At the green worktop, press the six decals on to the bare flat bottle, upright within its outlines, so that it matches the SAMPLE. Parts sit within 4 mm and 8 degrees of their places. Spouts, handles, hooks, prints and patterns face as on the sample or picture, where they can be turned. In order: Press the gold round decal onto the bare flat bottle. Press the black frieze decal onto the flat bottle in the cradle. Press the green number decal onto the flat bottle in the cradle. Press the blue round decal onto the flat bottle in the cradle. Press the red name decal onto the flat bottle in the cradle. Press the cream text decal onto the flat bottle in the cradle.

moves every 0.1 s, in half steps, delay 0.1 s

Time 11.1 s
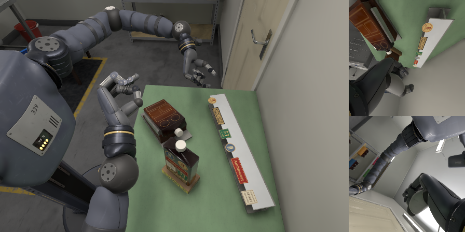C553 R478576338557483580419475552000t521544581i517548625m506544575r490540566l478539560e453612213 L531618381566502425536412529017t515476625i515431625m506457574r490460566l478461560e433594451

R525524523506516534500 L505524514527514492500
R525526523504516534500 L506524516526512494500
R523530522502516533500 L506522518526512494500
R522534520502514533500 L506522518526514494500
R518538519499514535500 L505522520526514496500
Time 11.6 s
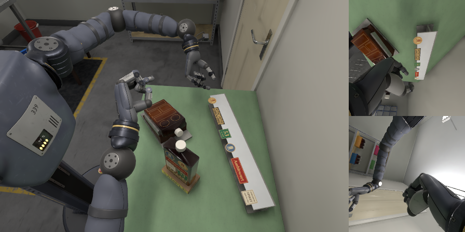C553 R485585344570502571440449562000t521544581i517548625m506544575r490540566l478539560e456614218 L532626385556518419533406502017t515476625i515431625m506457574r490460566l478461560e437594449

R516540519499516535500 L506522524526512496500
R511544519497516534500 L506524524528512497500
R510550519495514534500 L506524526527512499500
R508550517495514534500 L505522528527512499500
R507554514493514535500 L507524529527510499500
